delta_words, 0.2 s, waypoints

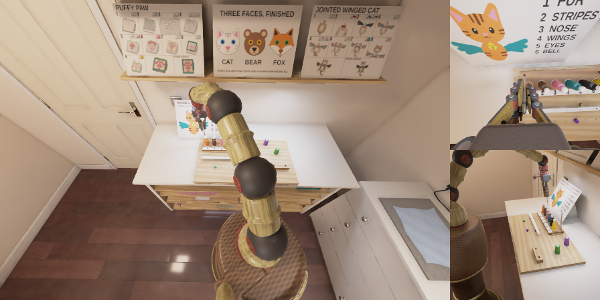R -149 743 766, 1 99 13, 100 -1 -2, 6. Base. Camera 1812, 0 80 60, 100 0 0

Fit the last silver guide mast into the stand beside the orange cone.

R down 33 away 11 tipnear 5 close 6 B500500500
